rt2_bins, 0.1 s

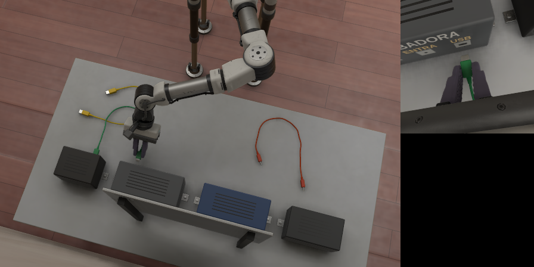R 848 -224 52, 58 -8 -81, -11 -99 2, 16. Base. Camera 1203 46 1509, -30 -5 -95, -15 99 -1

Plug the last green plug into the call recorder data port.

0 129 128 128 128 128 128 255 128 128 128
